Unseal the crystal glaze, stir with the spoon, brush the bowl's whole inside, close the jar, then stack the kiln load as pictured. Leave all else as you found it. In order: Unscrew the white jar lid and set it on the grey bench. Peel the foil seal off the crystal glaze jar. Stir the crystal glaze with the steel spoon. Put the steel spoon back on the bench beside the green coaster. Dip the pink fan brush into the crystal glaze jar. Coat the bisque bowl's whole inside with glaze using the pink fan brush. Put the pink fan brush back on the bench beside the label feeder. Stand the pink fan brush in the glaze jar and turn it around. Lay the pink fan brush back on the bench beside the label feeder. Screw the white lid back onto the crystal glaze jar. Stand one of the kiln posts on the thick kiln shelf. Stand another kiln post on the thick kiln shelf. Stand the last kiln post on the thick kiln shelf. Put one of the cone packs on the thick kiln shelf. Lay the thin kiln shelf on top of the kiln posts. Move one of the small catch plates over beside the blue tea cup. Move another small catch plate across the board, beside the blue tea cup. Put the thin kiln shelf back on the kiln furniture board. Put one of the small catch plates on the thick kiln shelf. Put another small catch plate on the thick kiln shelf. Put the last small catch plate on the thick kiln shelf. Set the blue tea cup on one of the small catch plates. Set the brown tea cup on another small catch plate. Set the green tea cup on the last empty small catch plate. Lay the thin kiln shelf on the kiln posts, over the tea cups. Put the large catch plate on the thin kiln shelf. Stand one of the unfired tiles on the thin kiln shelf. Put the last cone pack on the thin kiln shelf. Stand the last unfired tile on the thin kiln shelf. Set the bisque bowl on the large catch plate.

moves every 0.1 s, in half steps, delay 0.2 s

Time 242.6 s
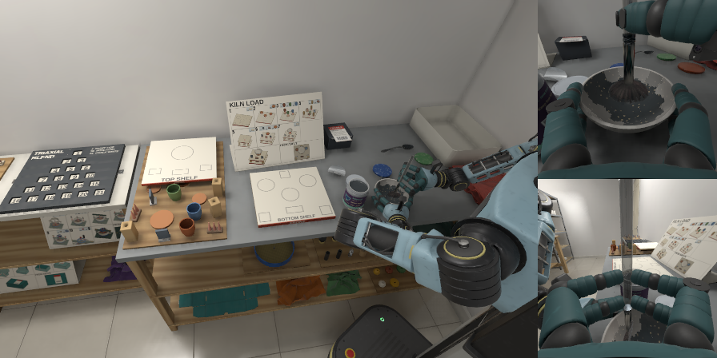C546 R620689439400499499499500600004t519490608i519510608m481510608r481490608e729636428 L623718436522520595597500477112t519566631i519434631m481434631r481566631e557659358

hold
hold
Lt499500501
hold
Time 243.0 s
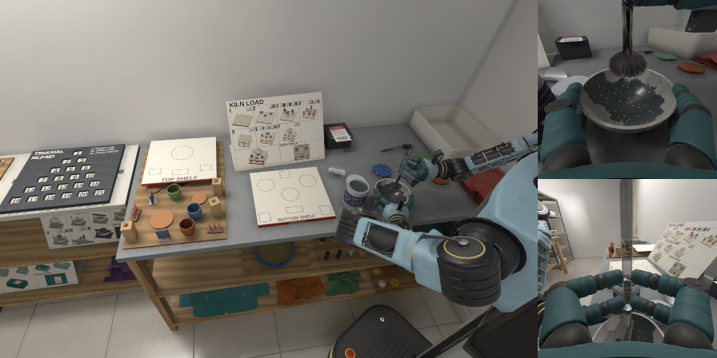C546 R621686443400499499499500600004t519490608i519510608m481510608r481490608e729634429 L623718436522520595597500477112t519566630i519434631m481434631r481566631e557659358

hold
hold
hold
hold
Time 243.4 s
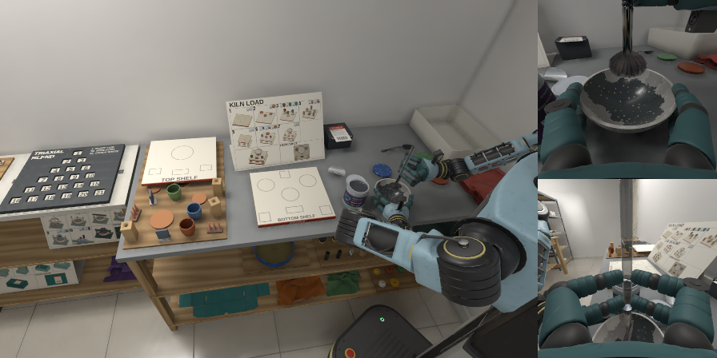C546 R621686443400499499499500600004t519490608i519510608m481510608r481490608e729634429 L623718436522520595597500477112t519566631i519434631m481434631r481566631e557659358

hold
hold
R474464496500482500500
R447432493500464500500
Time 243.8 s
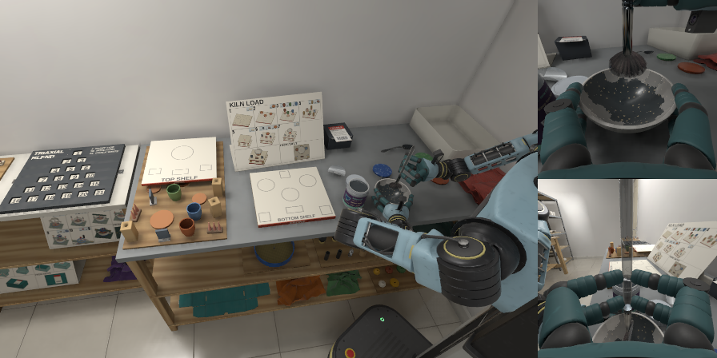C546 R621686443400499499499500600004t519490608i519510608m481510608r481490608e729634429 L623718436522520595597500477112t519566631i519434631m481434631r481566631e557659358

R416422492500450500500
R398438491500446500500
R382462491500442500500
R379484488501444499500
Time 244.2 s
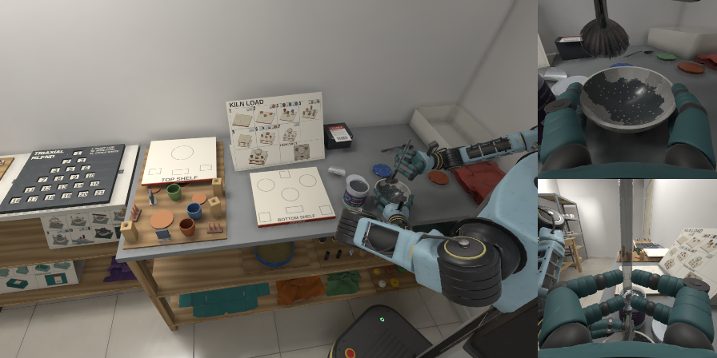C546 R608674441404498473473500596004t519490608i519510608m481510608r481490608e724639432 L623718436522521595597500477112t519566631i519434631m481434631r481566631e557659358

R389516486503450497500
R409546488503462497500
R444568490
R475576491501492499500
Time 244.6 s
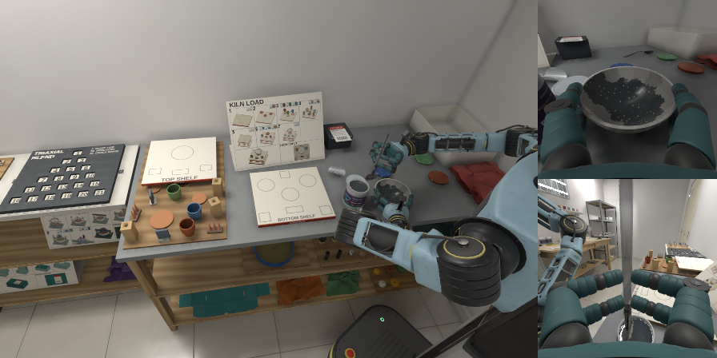C546 R588676439417498445445500583004t519490608i519510608m481510608r481490608e701654440 L623718436522521595597500477112t519566631i519434631m481434631r481566631e557659358

R497564495t500506496r500508494
R500546497
R499532499
R499522499
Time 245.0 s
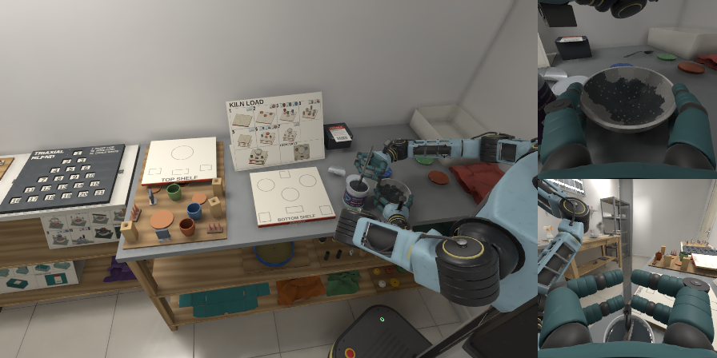C546 R585687438419498441441500581004t519490608i519510608m481510608r481490608e693659438 L623718436522521595597500477112t519566631i519434631m481434631r481566631e557659358

R500494497
R500464497
R500444497
R501442499
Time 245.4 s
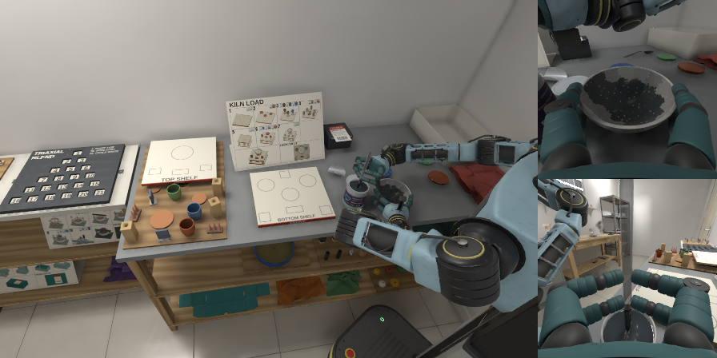C546 R585689438419499442442500581004t519490608i519510608m481510608r481490608e693659439 L623718436522520595597500477112t519566631i519434631m481434631r481566631e557659358

R501450499 Lt499499500
R500458497
R500462497
R499464499
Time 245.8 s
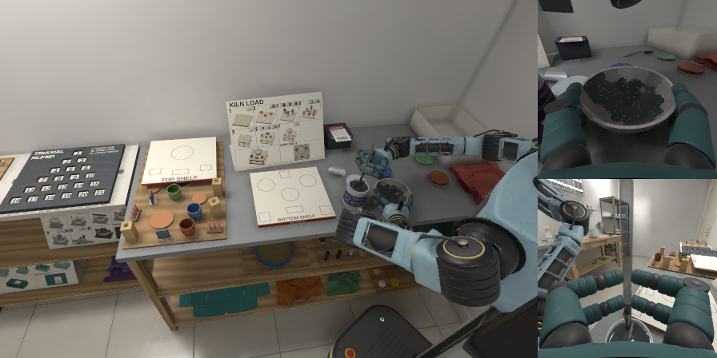C546 R585680438419499442442500581004t519490608i519510608m481510608r481490608e696655440 L623718436522520595597500477112t519566631i519434631m481434631r481566631e557659358

R500476497 Lt499500500
R500488497
hold
hold
